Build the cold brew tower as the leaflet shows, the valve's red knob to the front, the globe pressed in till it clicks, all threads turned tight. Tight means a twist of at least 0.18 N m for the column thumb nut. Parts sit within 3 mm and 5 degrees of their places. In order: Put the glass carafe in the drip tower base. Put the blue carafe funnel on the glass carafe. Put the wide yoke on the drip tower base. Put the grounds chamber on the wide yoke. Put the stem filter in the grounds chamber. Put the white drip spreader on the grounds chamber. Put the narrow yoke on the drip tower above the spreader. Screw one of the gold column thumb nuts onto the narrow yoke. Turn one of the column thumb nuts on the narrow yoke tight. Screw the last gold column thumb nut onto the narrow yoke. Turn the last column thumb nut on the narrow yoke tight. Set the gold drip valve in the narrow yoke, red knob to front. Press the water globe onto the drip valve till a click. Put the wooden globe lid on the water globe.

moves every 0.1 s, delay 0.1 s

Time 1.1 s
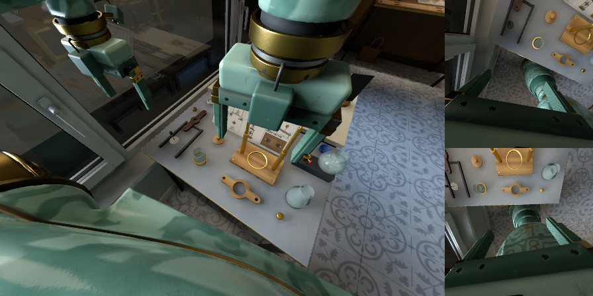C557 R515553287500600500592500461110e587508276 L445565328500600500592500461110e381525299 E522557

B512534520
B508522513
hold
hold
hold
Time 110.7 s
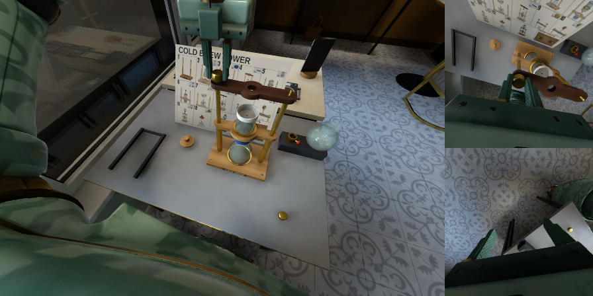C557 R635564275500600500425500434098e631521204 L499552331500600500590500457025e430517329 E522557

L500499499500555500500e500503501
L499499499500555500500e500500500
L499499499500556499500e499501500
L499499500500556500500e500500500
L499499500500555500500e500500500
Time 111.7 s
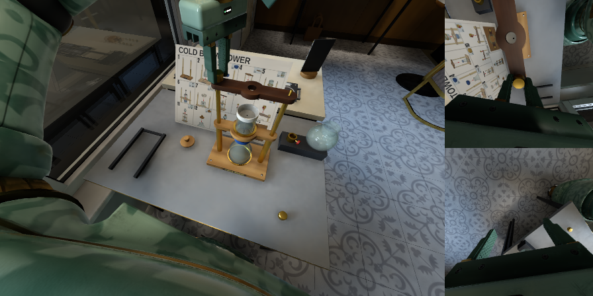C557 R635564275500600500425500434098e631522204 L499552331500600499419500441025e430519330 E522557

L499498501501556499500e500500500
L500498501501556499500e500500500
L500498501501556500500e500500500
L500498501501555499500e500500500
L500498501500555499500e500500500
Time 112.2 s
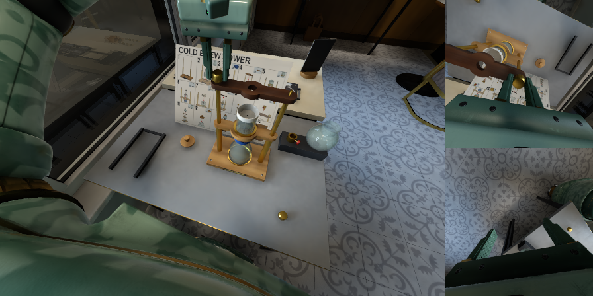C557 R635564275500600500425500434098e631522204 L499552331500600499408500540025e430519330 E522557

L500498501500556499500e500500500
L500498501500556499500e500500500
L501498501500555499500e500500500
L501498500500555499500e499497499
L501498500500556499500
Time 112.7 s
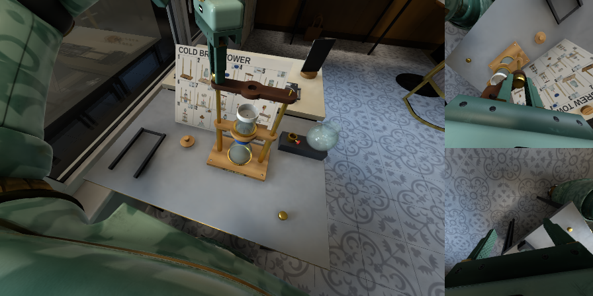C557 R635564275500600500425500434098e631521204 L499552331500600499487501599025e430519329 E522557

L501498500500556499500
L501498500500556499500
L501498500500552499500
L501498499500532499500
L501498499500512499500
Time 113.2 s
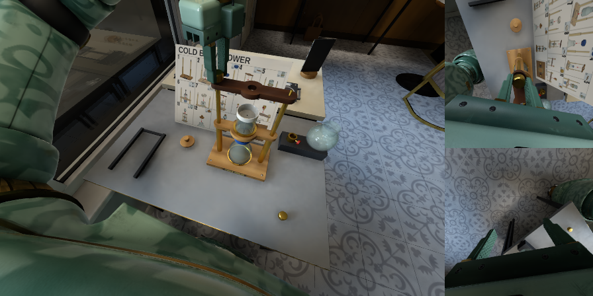C557 R635564275500600500425500434098e631521204 L499552331500600500575501566025e433526331 E522557

hold
hold
L500499499
hold
L500499499500500500500
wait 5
L500499499500500500513
hold
hold
hold
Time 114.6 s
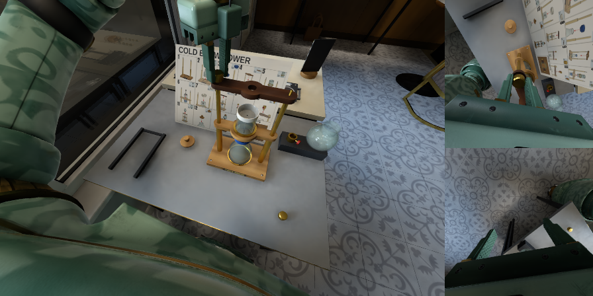C557 R635564275500600500425500434098e631521204 L499552331500600500578500563025e433526331 E522557

hold
hold
hold
L499500500500486500500
L500499500500465500500
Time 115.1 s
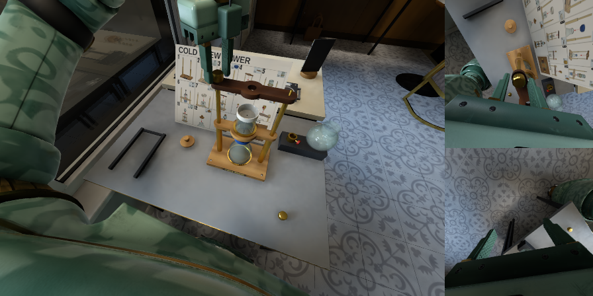C557 R635564275500600500425500434098e631521204 L499552331500600499573501569038e433525331 E522557

L500498499500451500500
L500498499501447500500
L500499500501447500500
L500499500500447499500
L499499499500447499500
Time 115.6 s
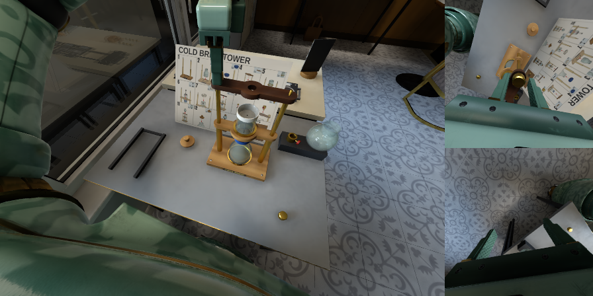C557 R635564275500600500425500434098e631521204 L499552331500600500486500599038e429515328 E522557

L499499499500447500500
L500499499500448500500
L500499500500448500500
L499499500500447500500
L499499500500447500500
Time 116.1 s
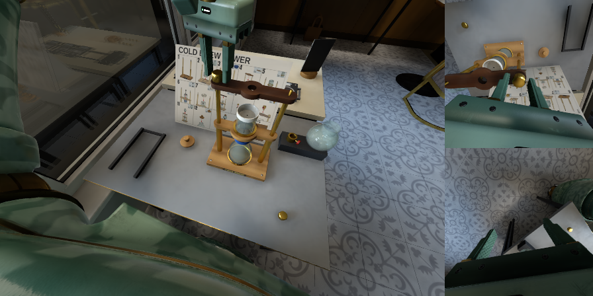C557 R635564275500600500425500434098e631521204 L499552331500600499410500543038e428505324 E522557

L500499499500448500500
L500499499500447500500
L500499499500447500500
L500499500500447500500e503478486
L500499500500447500500e501485490
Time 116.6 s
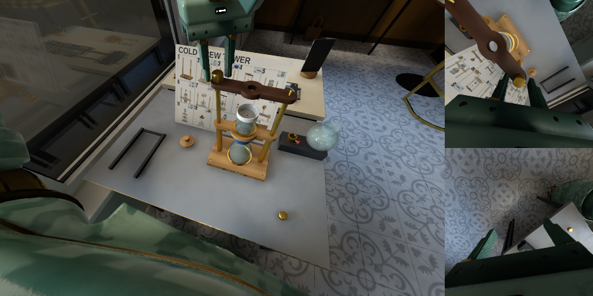C557 R635564275500600500425500434098e631521204 L499552331500600500415500448038e428495318 E522557

L499499499500447500500e499496497
L499500499500448500500e500499499
L500500500500448500500e500500500
L500499499500447500500e501501501
L499499499499447500500e501498499
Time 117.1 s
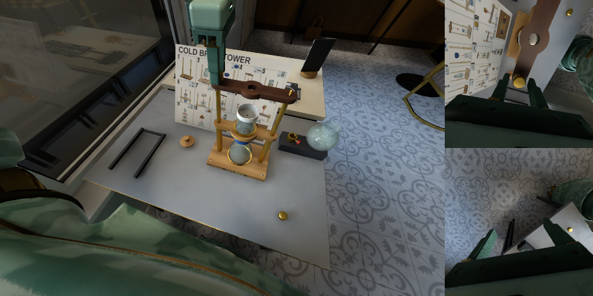C557 R635564275500600500425500434098e631521204 L499552331500600500496500400038e428494317 E522557

L499500500499447500500e501498499
L500499500500447500500e501501501
L500499499500447500500e500501501
L500500499500447500500e500500500
L499500499500447500500e500500500
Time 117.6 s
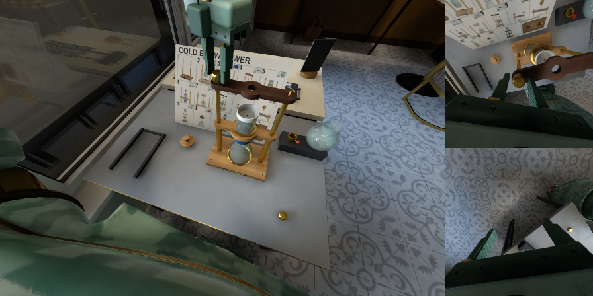C557 R635564275500600500425500434098e631521204 L499552331500600500581500442038e428494317 E522557

L499499500500447500500e499502501
L500499500500461500500
L500500499500482500500
L500499499
L500499500500500499462
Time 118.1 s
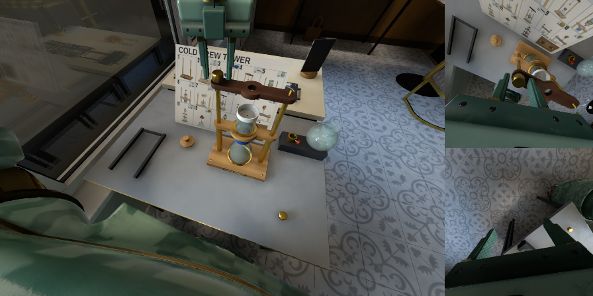C557 R635564275500600500425500434098e631521204 L499552331500600500600500494038e428493316 E522557

hold
hold
hold
hold
L500500499500514500500
L500500499500535500500
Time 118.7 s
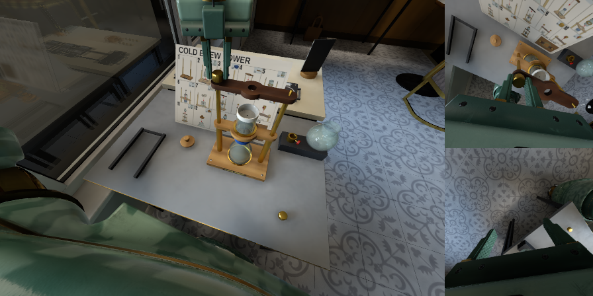C557 R635564275500600500425500434098e631521204 L499552332501600500600499491025e428494317 E522557

L500500499500549500500
L499500499500553500500
L499500499500553500500
L499500499500553500500
L499500499500553500500
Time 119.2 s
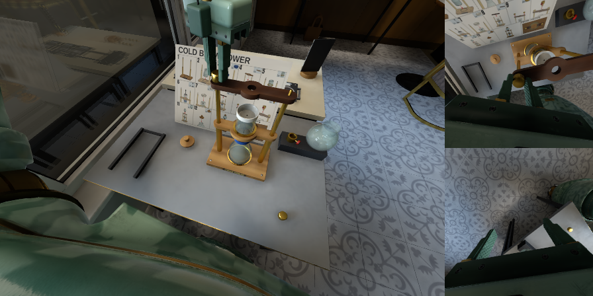C557 R635564275500600500425500434098e631521204 L499552331500600499555499416025e427504323 E522557

L499500499500553500500
L499500500500553500500
L499500500501553500500
L499500500501553500500e503521510
L499500500500553500500
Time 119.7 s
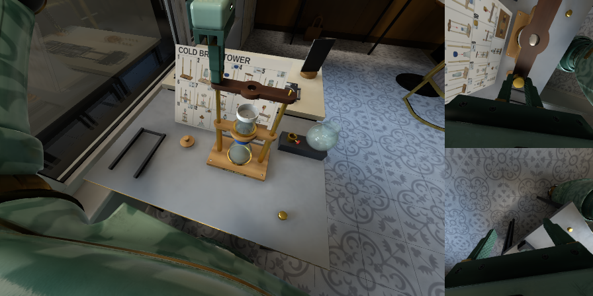C557 R635564275500600500425500434098e631522204 L499552331500600500460500408025e429514328 E522557

L499500500500553500500
L500500500500553499500e502509503
L500500500500553499500e499501500
L500500500500552499500e500500500
L499500500501552500500e499500500
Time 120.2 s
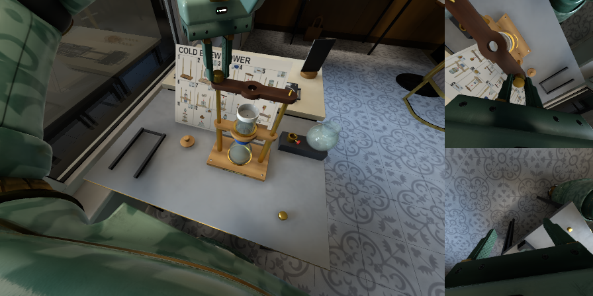C557 R635564275500600500425500434098e631522204 L499552331500600499401500483024e430519330 E522557

L500500500501553500500e500500500
L500500500500553499500e499501500
L500500500500553499500e500500500
L500500500500553500500e500503501
L500500500500553500500e501503501
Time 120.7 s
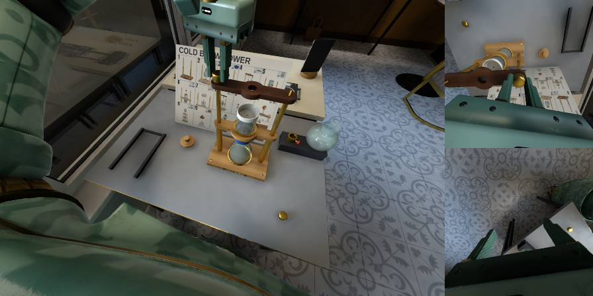C557 R635563275500600500425500434098e631522204 L499552331500600500431500573024e430519329 E522557

L500500500500553499500e499501500
L500500500500553499500e499501500
L500500500500553500500e500503501
L500500500500553500500
L500500500500553500500
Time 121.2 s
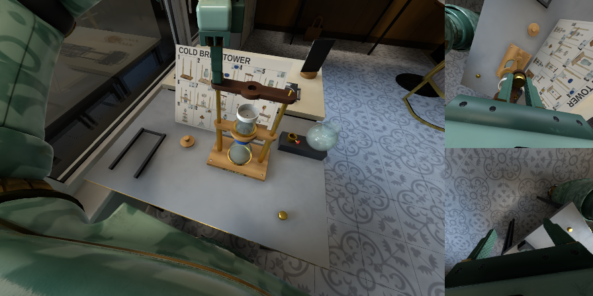C557 R635563275500600500425500434098e631521204 L499551331500600500523500597024e431520330 E522557

L500500500500553499500
L500500500500540499500
L500500500500519499500
hold
L500500500500500500500
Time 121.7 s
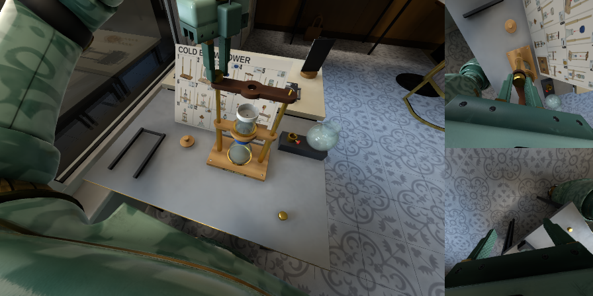C557 R635563275500600500425500434098e631521204 L499551331500600500578500563024e433526331 E522557

hold
L500500500500500500513
hold
hold
L500499499
